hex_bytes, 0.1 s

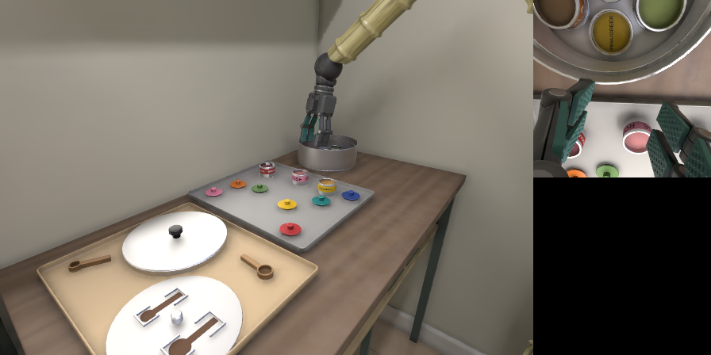R 155 288 985, -16 98 -10, 54 0 -84, 64. Base. Camera 408, -1 40 92, 100 1 0

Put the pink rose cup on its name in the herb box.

71B87E8698207A18826E2800800800
